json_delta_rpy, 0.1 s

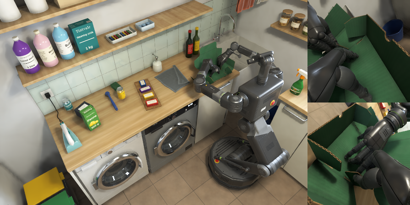R 552 -217 59, 28 -8 -96, 4 100 -8, 0, tips 16 41 123, 16 52 126, 6 45 63, -10 43 56, -22 41 51. L 525 -109 14, 8 -2 -100, 1 100 -1, 96, tips 15 13 122, 21 -106 124, 3 -112 124, -12 -107 121, -28 -104 102. Base. Camera -590 1220 1401, 61 -35 -72, -56 -82 -8

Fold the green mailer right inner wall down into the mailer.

{"right": {"position": {"x": -2.1, "y": -0.2, "z": -2.7}}, "left": {"position": {"x": -0.3, "y": 0.0, "z": 0.2}, "thumb": {"thumb_x": -0.9, "thumb_y": 1.4, "thumb_z": -1.2}, "middle": {"middle_x": -0.1, "middle_y": 1.2, "middle_z": 0.0}}}
